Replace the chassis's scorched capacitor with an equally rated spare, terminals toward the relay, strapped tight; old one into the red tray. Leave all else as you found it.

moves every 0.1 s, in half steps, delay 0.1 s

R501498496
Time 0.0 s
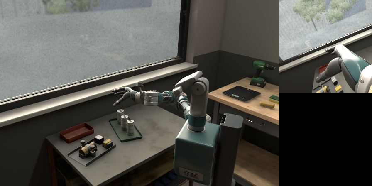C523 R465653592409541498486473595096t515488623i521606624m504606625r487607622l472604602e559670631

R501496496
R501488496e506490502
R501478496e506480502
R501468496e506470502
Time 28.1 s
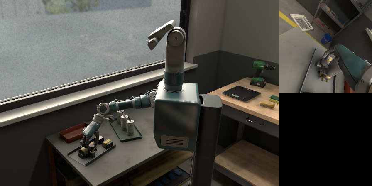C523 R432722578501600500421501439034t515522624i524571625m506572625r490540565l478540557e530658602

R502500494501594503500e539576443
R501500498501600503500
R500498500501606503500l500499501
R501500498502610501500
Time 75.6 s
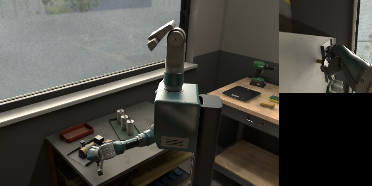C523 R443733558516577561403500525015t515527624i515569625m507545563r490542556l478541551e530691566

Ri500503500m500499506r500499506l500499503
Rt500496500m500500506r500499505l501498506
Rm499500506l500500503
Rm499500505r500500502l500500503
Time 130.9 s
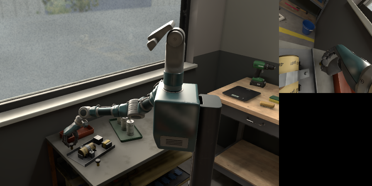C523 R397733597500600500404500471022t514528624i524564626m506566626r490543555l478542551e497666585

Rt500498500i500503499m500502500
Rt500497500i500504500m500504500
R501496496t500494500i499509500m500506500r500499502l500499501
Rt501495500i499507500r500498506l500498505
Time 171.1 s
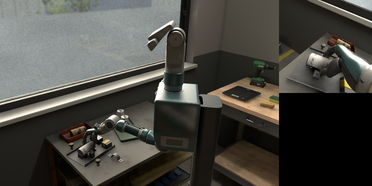C523 R425729587470593478424490564040t516518624i524571626m506574625r490543556l478542551e536696552

R501506498
R501508498
R501510498i496474491
R501496498
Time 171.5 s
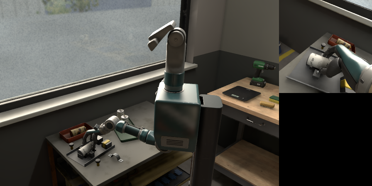C523 R425729587469593478424490564040t517518624i524572626m506574625r490543556l478542551e536696552

hold
hold
hold
R503498497
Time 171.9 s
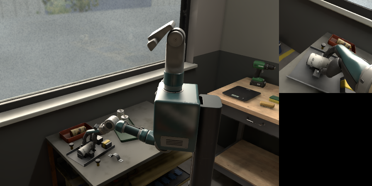C523 R425729587470593478423490564040t516518624i522572626m506574625r490543556l478542551e535696552

hold
Rt503527493i499485496m500487496
Rt500503500i500499500m500499500
Rt500499500i500501500m500501500
Rt500499500i500501500m500501500
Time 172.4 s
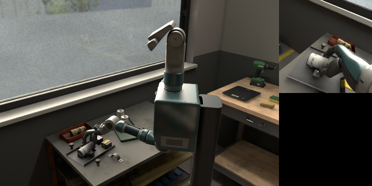C523 R425729587470593478424490564042t516516625i523573626m506575625r490543556l478542551e536696552

Rt500499500i500502500m500501500
R503500497500500500500t500497500i500503500m500503500
Rt500493500i500507500m500508500r500499502l500499501
Rt499494500r500498506l501498505
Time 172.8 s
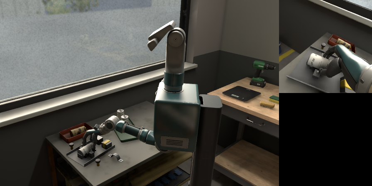C523 R425729587469593478424490564046t516515624i523576626m506577625r490543556l478542551e536696552

R501500498i501504500m500503500r500499504l500499504
Rt498497500m500499500r500497504l501499503
Rt498499500r500498504l501498503
hold
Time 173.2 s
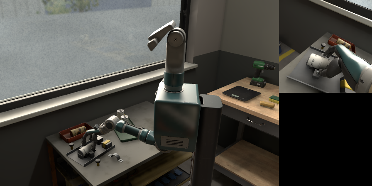C523 R425729587470593478424490564054t516512624i523580626m506582625r490540561l478540555e536696552

Rl501499502
R501498498t497500499r500500502l500500501
Rl500500501
Rt497500500i501501499r500501501
R503494499t500501500r500501501l500501501
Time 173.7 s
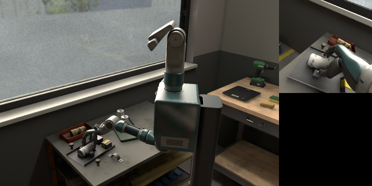C523 R425729587470593478424490564054t514512624i523580626m506581625r490539565l479538558e535696552

R503482497
R503466497500498500500t502501500l500501501
R506448495502496501500
R514444494504484499500
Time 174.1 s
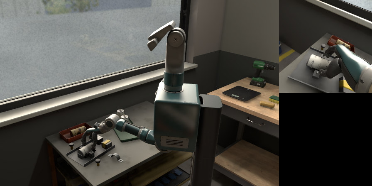C523 R425726587470593478423490563053t514513624i524581625m506581625r490540566l478539559e536696553

R535462488509464499500
R549482484513446498500
R554494481516440497500
R554500481516438497500
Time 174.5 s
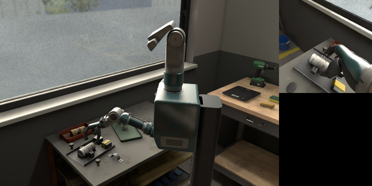C523 R432718585476594478410487542053t515513624i524581625m506581625r490540566l478539559e544692564

R553502479516438497500e544454566
R550502480516438497500e535454557
R550502480516438497500e527454553
R552502481516438497500
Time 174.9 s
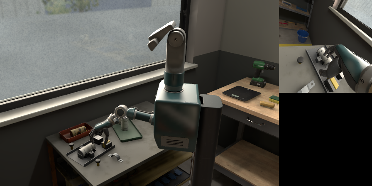C523 R444718582488598482401487496053t515513624i524581625m506581625r490540566l478539559e553682578

R552504481514440496500
R554502481514440496500
R554502481516438497500
R552508481515442498500
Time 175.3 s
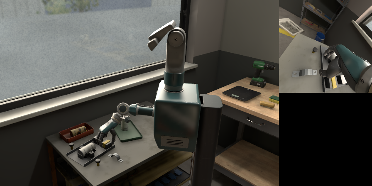C523 R455719578496599490413492452053t515513624i524581625m506581625r490540566l478539559e557673588

R548520481513448498500
R538530487509460497500
R521532492505480497500
R508522496
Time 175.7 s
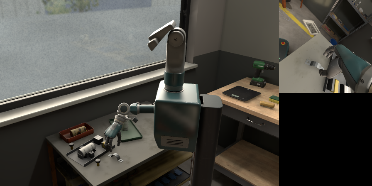C523 R465723576500600499437499422053t515513624i524581625m506581625r490540566l478539559e558668592

R501510498
hold
hold
hold
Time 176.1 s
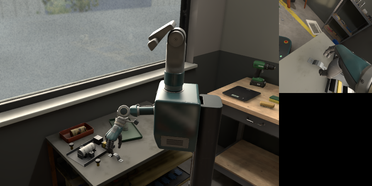C523 R466726575500600500439500421053t515513624i524581625m506581625r490540566l478539559e558668592

R501500498
Re500500492
Re499492489
Re499484491
Re497480491
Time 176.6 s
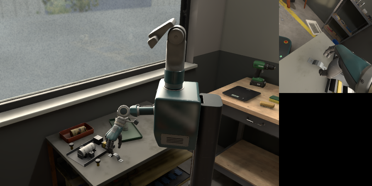C523 R466726575500600500439500421053t515513624i524581625m506581625r490540566l478539559e558668590

R503500499e497478489
Re497478491
Re496482492
R501498498
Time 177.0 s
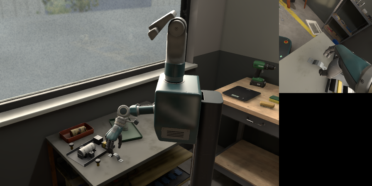C523 R466726575500600500439500421053t515513624i524581625m506581625r490540566l478539559e557663588

hold
hold
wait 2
Rt500499501i499501501m500499500
Rt500494501i498507502m500490497
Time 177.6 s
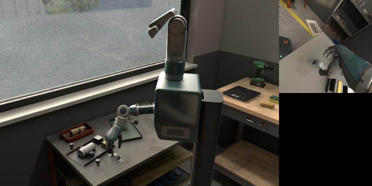C523 R466726575500600500439500421053t515513624i524581625m506581625r490540566l478539559e557662588

Rt500485501i495516501m499471480
Rt500480499i494519499m500466461
Rt500482498i493516497m501476457
Rt500489498m501491474
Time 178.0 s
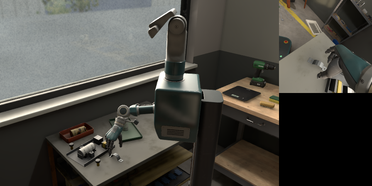C523 R466726575500600500439500421063t515495625i519600626m505547595r490540566l478539559e557662588

hold
Rm500500495
hold
hold
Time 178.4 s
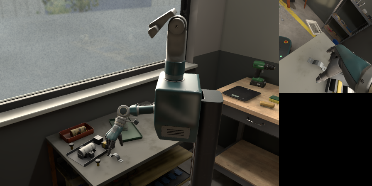C523 R466726575500600500439500421071t515488623i515605624m506543576r490540566l478539559e557662588

hold
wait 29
R503508499t500501500i500496501
R503516499t500506502i500488502
R501520498t500512501i500483497
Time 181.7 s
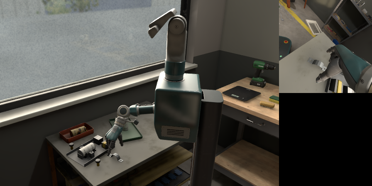C523 R466727576500600500439500421071t515488623i515604624m506544574r490540566l478539559e557662588

R501522496t500514500i500486494
R501524496t500511498i500489488
R503522499t500509493i501489486
R500520500t500511486i501489489
